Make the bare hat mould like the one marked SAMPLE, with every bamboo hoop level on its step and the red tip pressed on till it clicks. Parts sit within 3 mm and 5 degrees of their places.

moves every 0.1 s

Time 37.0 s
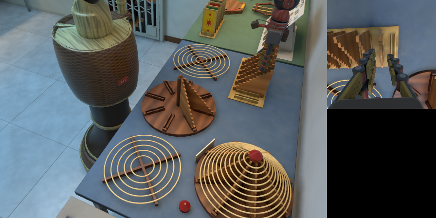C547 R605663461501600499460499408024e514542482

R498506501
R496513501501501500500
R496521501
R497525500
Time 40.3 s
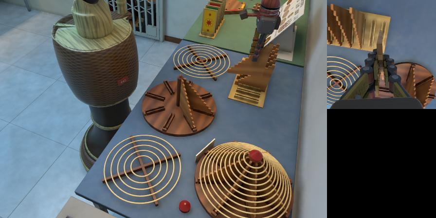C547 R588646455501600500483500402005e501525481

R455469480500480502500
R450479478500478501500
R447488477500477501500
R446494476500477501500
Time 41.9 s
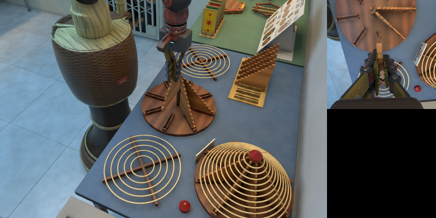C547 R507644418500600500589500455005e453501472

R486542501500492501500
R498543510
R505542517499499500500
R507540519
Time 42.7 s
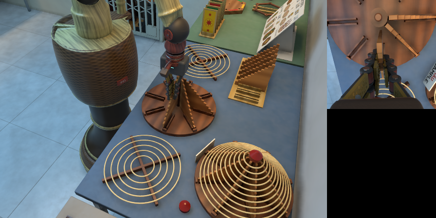C547 R508671426499600500591501460005e466513463

hold
hold
R501502505
R503505508
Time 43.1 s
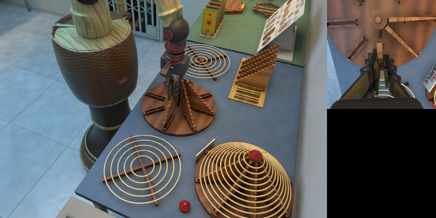C547 R509672427499600500591501459005e467513463

R502508508500500499500
R501509505
R499510502
R499510500
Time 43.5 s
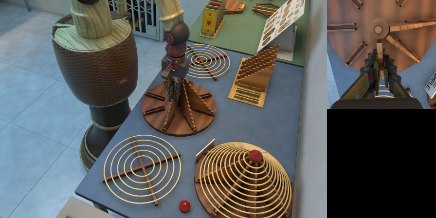C547 R509677429500600500591500459005e469516463

R499510499
R499509500
R499505500
hold
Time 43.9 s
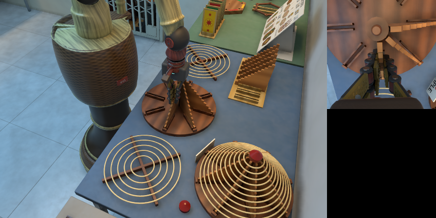C547 R510680429500600500591500459005e471518461

hold
R498500500500500500518
hold
hold
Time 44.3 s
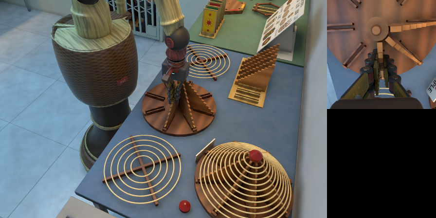C547 R510680429500600500591501459006e472518461

hold
hold
hold
hold
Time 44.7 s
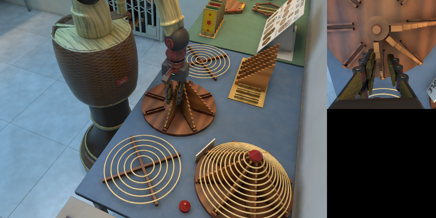C547 R509680429500600500591500459024e472518461

hold
hold
hold
R499488500
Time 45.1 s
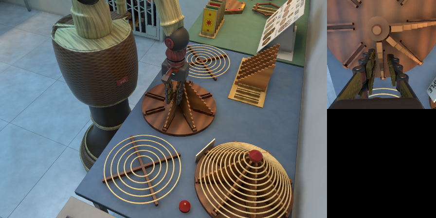C547 R509680429500600500591501459024e472518461

R499476501
R499460501
R499451501
R501447501500501500500
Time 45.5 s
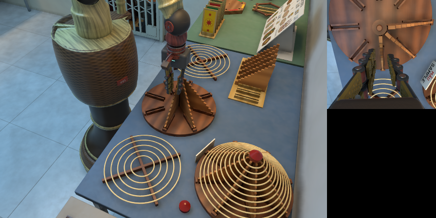C547 R509664429500600500591500459024e464510467

R504451502500502500500
R512464505501506500500
R522479509501510500500
R534491515501515501500
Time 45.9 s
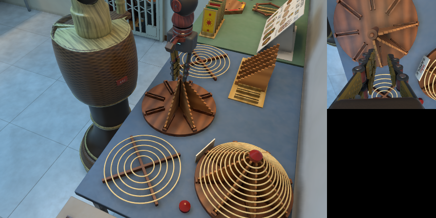C547 R516651432500600500586500450024e459504474

R543496519501520501500
R548498522500522500500
R549499523500523499500
R549498523500523499500
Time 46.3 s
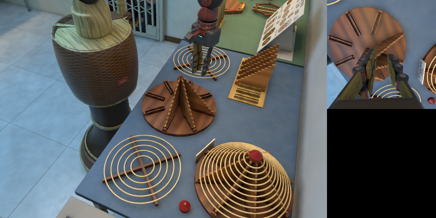C547 R537651441499600499566500425024e469507476

R548498522501523499500
R549498522501523499500
R549498522501523499500
R549498522500523499500
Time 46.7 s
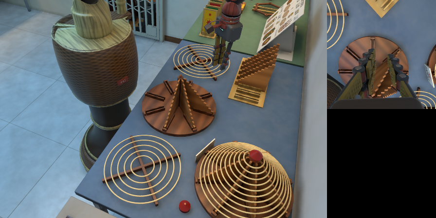C547 R558651450499600500538500408024e481513479

R549499522500523499500
R549498523500523499500
R548498522501523499500
R548498522501523498500
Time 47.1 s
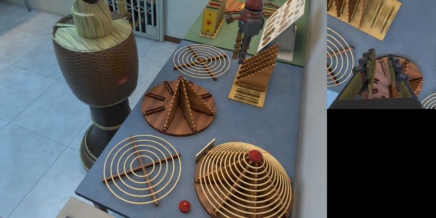C547 R579651459499600500506500400024e494520482

R548499522500523498500
R549500522500523499500
R547504521500523499500
R542515519500520499500
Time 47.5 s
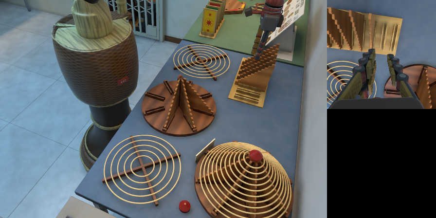C547 R599653468499600499473499404024e506531486

R534524516500516499500
R522527510501511499500
R512521505501506498500
R503511501500503498500
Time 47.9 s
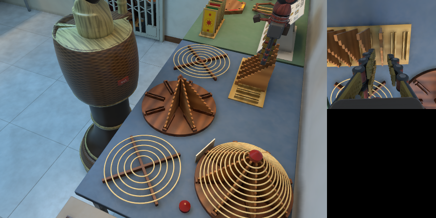C547 R609663472500600500460500408024e516543487

R498502500
hold
hold
hold
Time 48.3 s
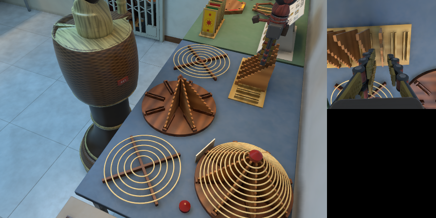C547 R608663472500600500459500409024e516543488

hold
hold
R498498499
hold
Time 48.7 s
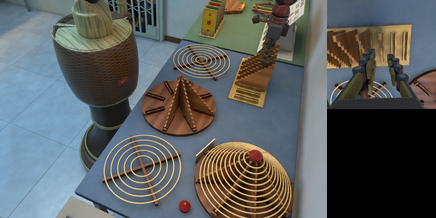C547 R609663472501600500459500409024e516543487

hold
hold
R498506501
R498513502500499500500
R498522502
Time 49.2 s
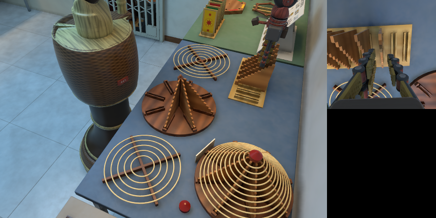C547 R608667472500600500460500408024e517545487

R499524500
R498527500
R498526500
R499523500
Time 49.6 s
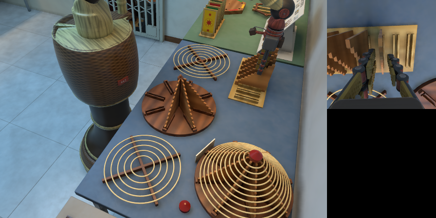C547 R609678472500600500460500408024e520552487

R498518500
R498508500
R498501500
Re508505499
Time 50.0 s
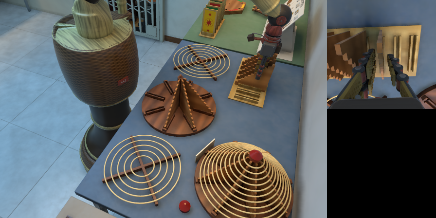C547 R608683472500600500460500408024e521555487

R498497500500500500476
hold
hold
hold
